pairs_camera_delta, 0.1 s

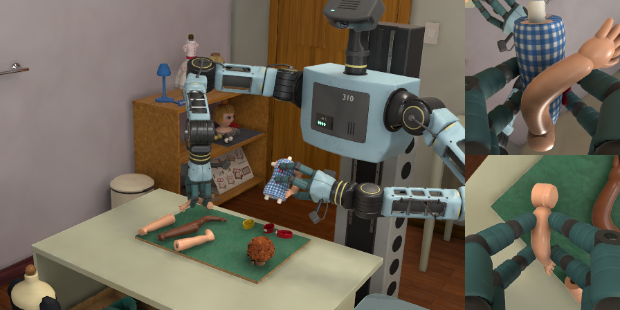R -102 132 1709, -7 88 46, 29 46 -84, 8, tips 19 -12 129, 19 12 130, -19 13 130, -19 -12 131. L 131 57 1487, -87 -23 44, -29 -47 -83, 29, tips 19 23 130, 19 -22 131, -19 -21 131, -19 26 130. Base. Camera 733, 2 -95 -32

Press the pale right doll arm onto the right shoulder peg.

R: position x=+2 y=-2 z=+5 rotation rx=-12.2 ry=+1.1 rz=-3.8 grip=-8 thumb thumb_x=+0 thumb_y=+24 thumb_z=-13 index index_x=+0 index_y=-39 index_z=-29 middle middle_x=+0 middle_y=-38 middle_z=-29 ring ring_x=+0 ring_y=+39 ring_z=-29 | L: position x=+0 y=+0 z=+0 grip=-15 thumb thumb_x=-1 thumb_y=-26 thumb_z=-11 index index_x=+2 index_y=+43 index_z=-27 middle middle_x=+2 middle_y=+41 middle_z=-25 ring ring_x=+3 ring_y=-41 ring_z=-22 | base forward=+0 left=+0 turn_left=+0.0
